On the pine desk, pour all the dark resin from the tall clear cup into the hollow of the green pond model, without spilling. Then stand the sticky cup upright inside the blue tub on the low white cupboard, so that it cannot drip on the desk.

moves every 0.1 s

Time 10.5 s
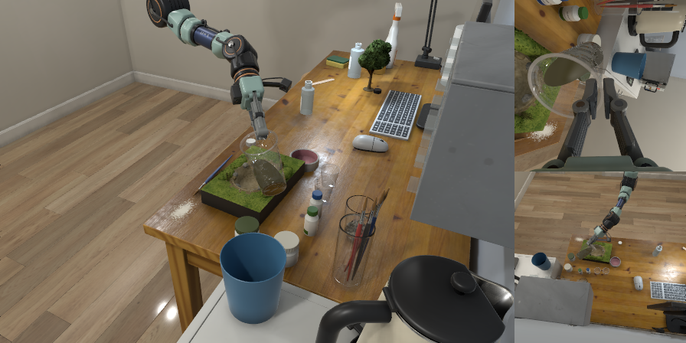C535 R502607445523550417513414452007e435561546

R499504503496500499500
R499503503495500499500
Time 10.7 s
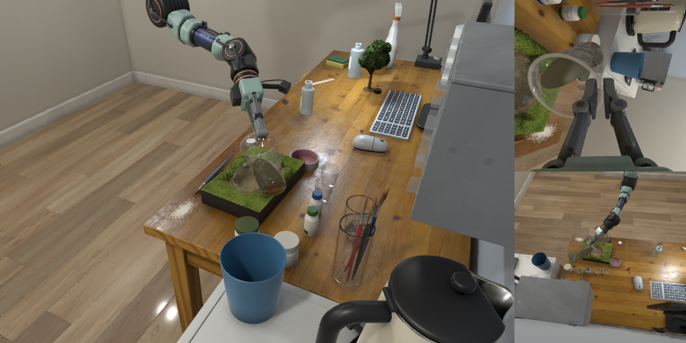C535 R502608446523548415513412454007e435561546

R499504503495500499500
R499504503496500499500
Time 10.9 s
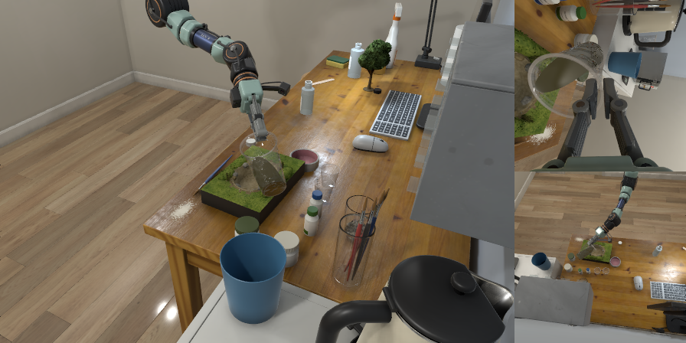C535 R501609447523545414512410457007e434561547

R499504503496500499500
R499504503496500499500
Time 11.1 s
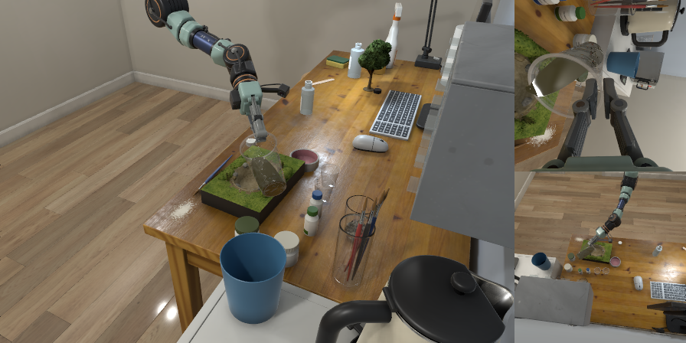C535 R501610447524542412511409460007e434561547

R499504503496500499500
R499504503495500499500
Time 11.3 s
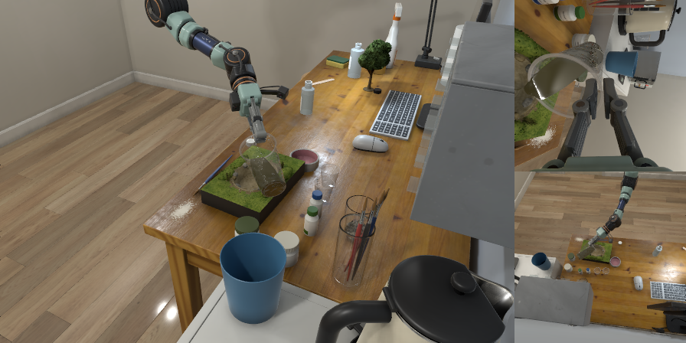C535 R501611448524539411511408462007e434561548

R499503503495500499500
R499504504496500498500
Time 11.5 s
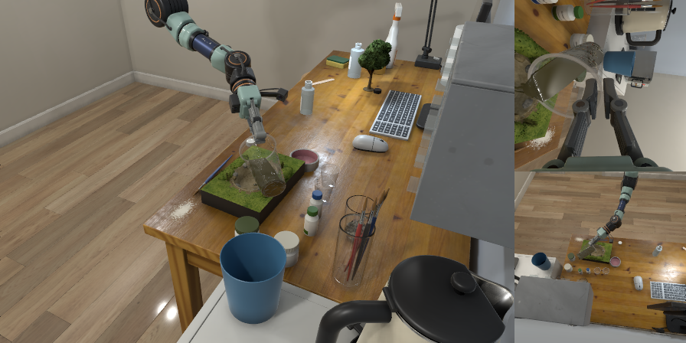C535 R501611448524536410510407465007e434561548

R499504503496500498500
R499504503496500499500
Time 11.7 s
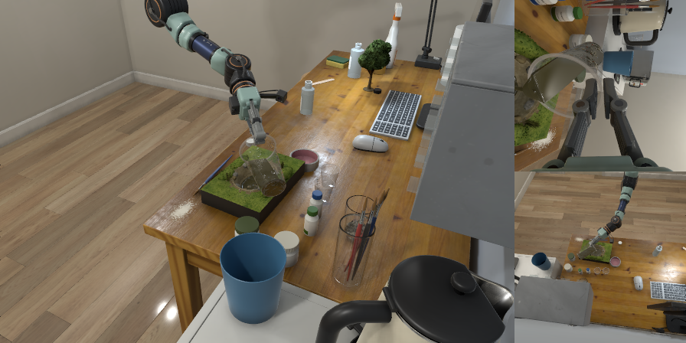C535 R501612449525533409508406468007e434561548

R500503503496500499500
R499503503496500499500
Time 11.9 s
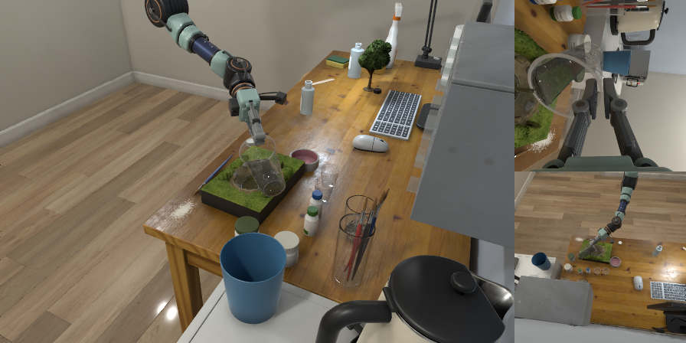C535 R500613450525531408508405470007e434561548

R499503503495500499500
R499502503495500499500
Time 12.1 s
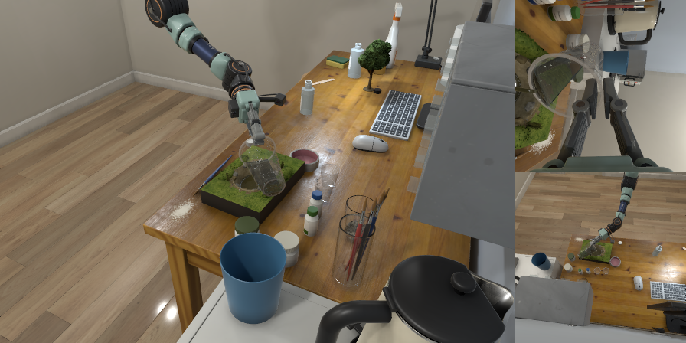C535 R500614450525527407507404474007e434561548

R499502504496500499500
R499502503496500499500
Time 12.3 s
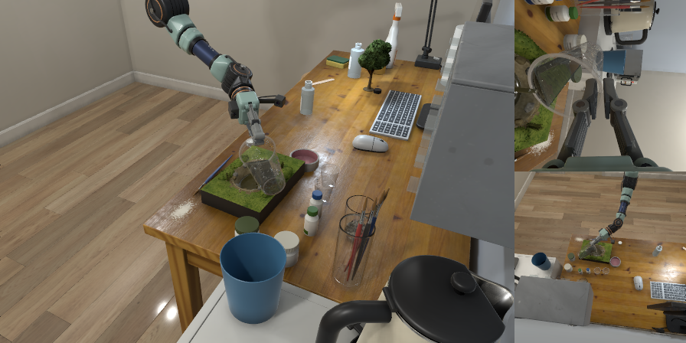C535 R500614451525525406507403476007e434561547

R499502504496500499500
R499501504495500498500
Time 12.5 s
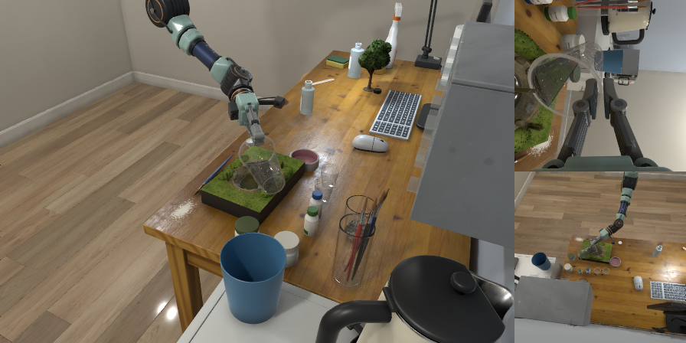C535 R500614452526521406506402480007e435561547

R498501505493500498500
R498499506492500498500
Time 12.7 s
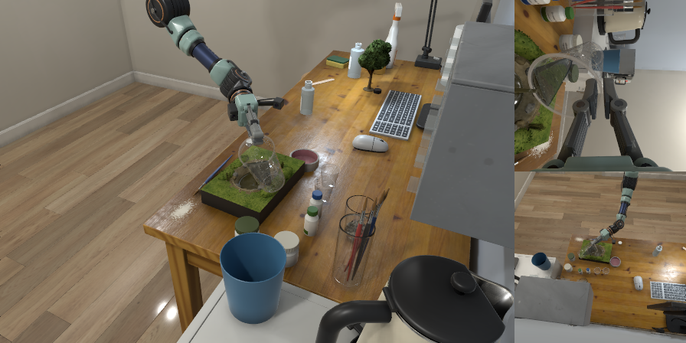C535 R499615453526516405504401484007e435561547

R498498507491500498500
R498497508490500497500
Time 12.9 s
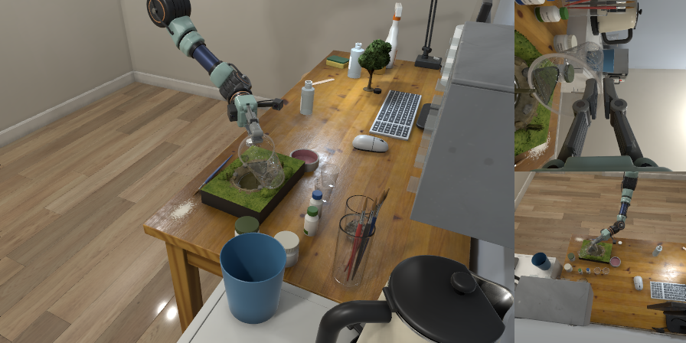C535 R499614454526512404503401488007e436561547

R498497507489500497500
R499497506490500497500
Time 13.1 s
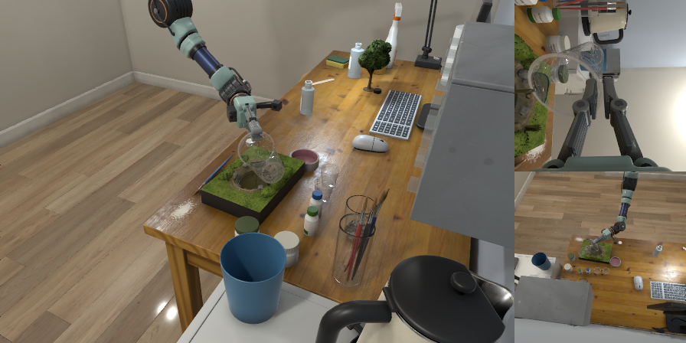C535 R499613456526502404501400498007e438561545

R498498506491500498500
R499498505493500498500
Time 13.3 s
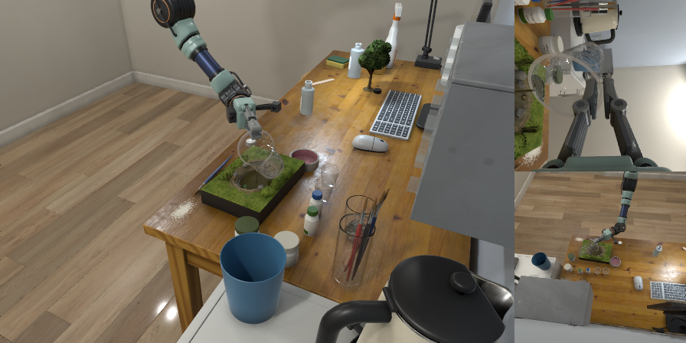C535 R498613457527495404499400504007e440560544

R499499504495500498500
hold
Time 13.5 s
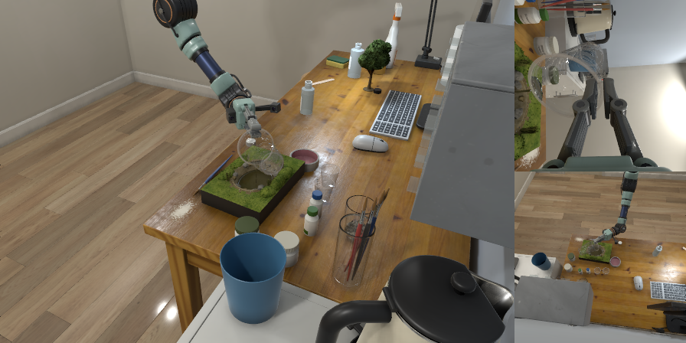C535 R498613458527492404498400508007e441560543

R500500501
hold
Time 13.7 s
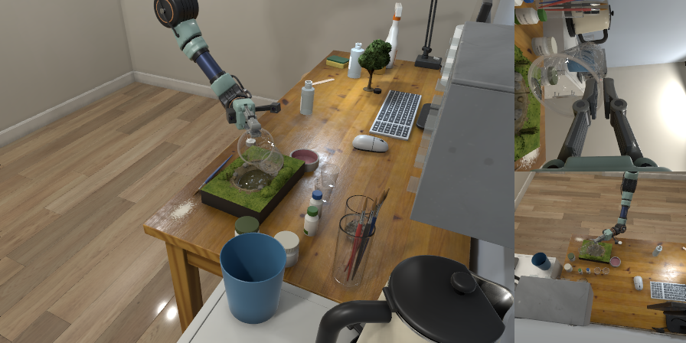C535 R498613458526491404497400509007e442560543

hold
hold
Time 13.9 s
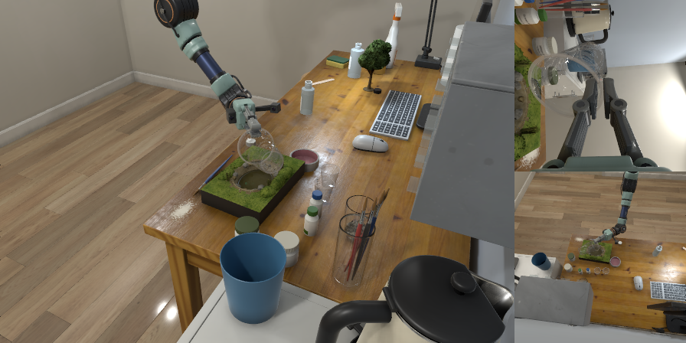C535 R498613458526491404497400509007e442560543

hold
R500501497503500501500
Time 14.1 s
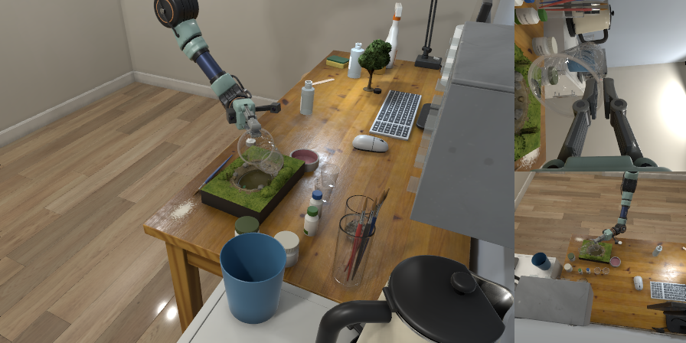C535 R498613458526491404497400509007e442560543

R501502493508500503500
R502502490513501504500
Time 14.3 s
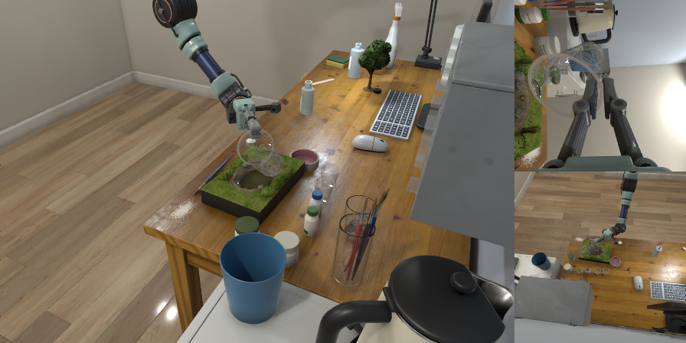C535 R498613457526496404499400504007e440560544

R503501489516501504500
R503498489515502504500
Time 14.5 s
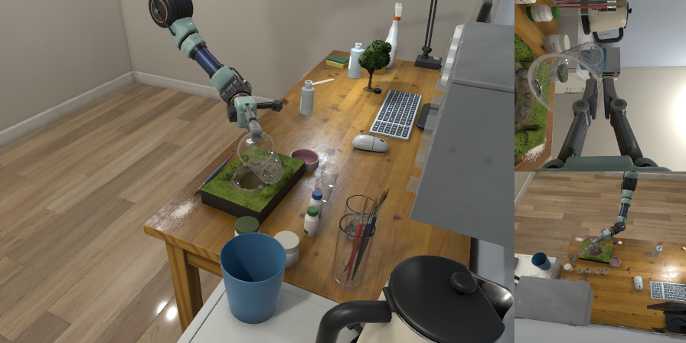C535 R499614455525507404502400493007e437561546

R503495490513504504500
R503491491512507503500
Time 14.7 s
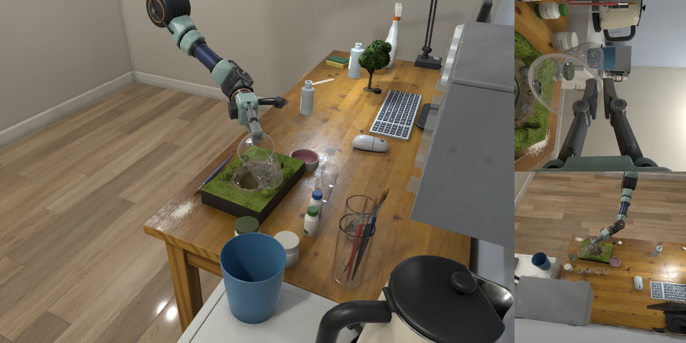C535 R499613453524515404504401486007e435561547

R503488491512508502500
R502483490512509502500
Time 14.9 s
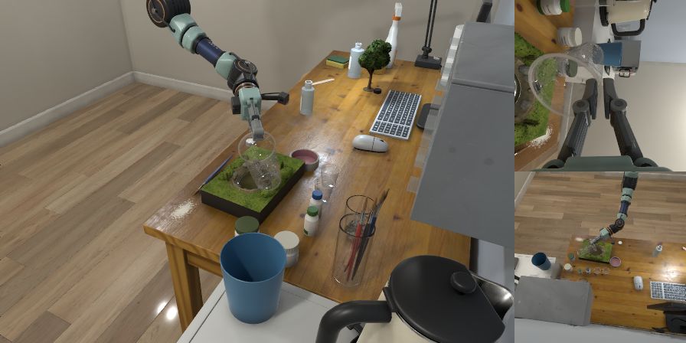C535 R500610451517525405505403475007e435561547

R502479488513511502500
R503473485516514502500
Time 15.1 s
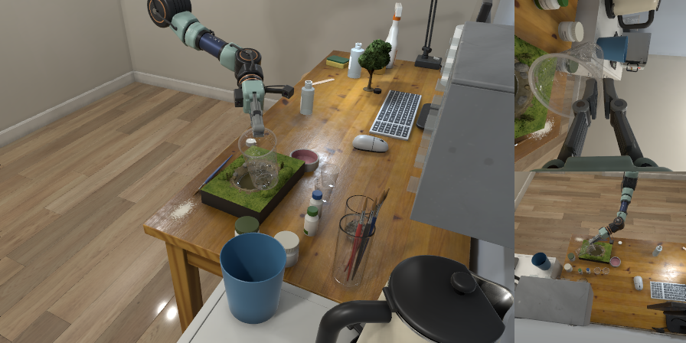C535 R500606448510534406504406466007e437561546

R505468482518517501500
R505466480520520499500
